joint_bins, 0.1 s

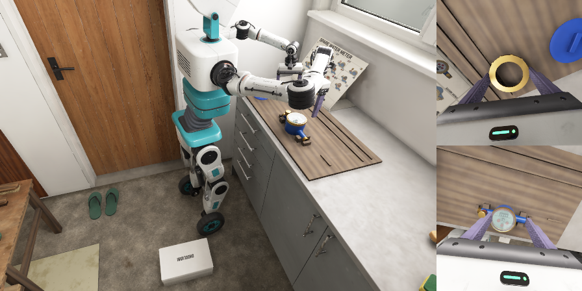R joints 123 69 -112 109 -76 94 42, 409 -351 1059, 1 0 -100, -6 -100 0, 95. L joints 97 -2 -109 55 -77 75 112, 572 -17 944, 9 -1 -100, -84 53 -8, 106. Torso joints 400. Base. Camera -406 -1061 1719, 33 66 -67, 90 -43 2

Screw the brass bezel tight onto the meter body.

128 128 128 128 128 128 128 189 129 128 128 129 128 129 128 194 128 128 128 128
